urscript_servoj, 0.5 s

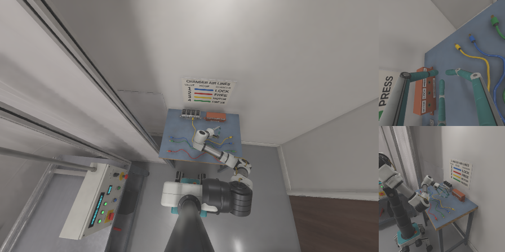R joints 29 27 -68 110 -13 -115 -76, 540 -217 105, 52 -59 -62, -40 47 -79, 22, tips 0 -17 199, 15 9 199, -15 9 199. Torso joints 506. Base. Camera 39 -1 1150, 44 4 -89, 9 -100 0
servoj([0.5092, 0.4711, -1.1888, 1.9168, -0.2306, -2.0073, -1.3195])
rq_move(223)
set_thumb([0.000, -0.017, 0.199])
set_index([0.015, 0.009, 0.199])
set_middle([-0.015, 0.009, 0.199])
set_torso([0.506])
set_base([0.000, 0.000, 0.0000])

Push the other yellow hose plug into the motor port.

servoj([0.3095, 0.4616, -0.8848, 1.8106, -0.2774, -1.9664, -1.2963])
set_index([0.015, 0.010, 0.199])
set_middle([-0.015, 0.010, 0.199])
set_base([0.000, 0.000, -0.0001])
